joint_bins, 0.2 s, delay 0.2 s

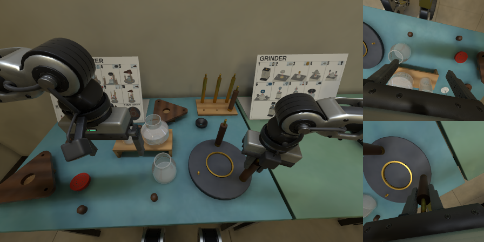R joints 88 63 -100 136 -99 83 93, 302 -211 117, 0 0 -100, -33 -94 0, 24. L joints 92 52 -83 135 -83 95 -96, 301 160 204, 0 0 -100, 0 100 0, 110. Torso joints 341. Base. Head 0 46. Camera 120 0 495, 69 0 -72, 0 -100 0

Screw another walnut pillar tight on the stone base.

126 128 129 128 127 129 210 0 128 128 128 128 127 128 128 255 129 128 128 128 128 128
